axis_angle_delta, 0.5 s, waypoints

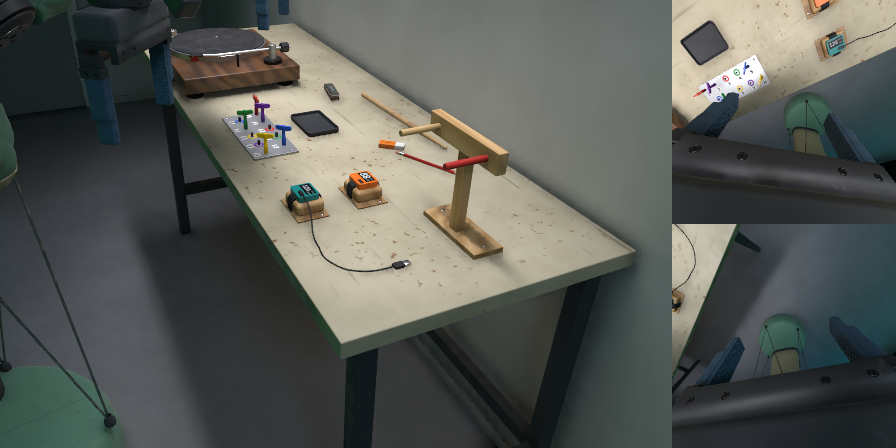R 620 -169 369, 0 0 -100, -1 -100 0, 110. L 585 404 338, 0 0 -100, 0 -100 0, 110. Camera 995 -761 643, -20 82 -53, 97 24 2

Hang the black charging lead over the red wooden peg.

right position: 4.2 8.0 -6.2; rotation: 0.01 0.01 -1.00 10.4; gripper: 9.0
left position: 0.1 0.1 -0.1
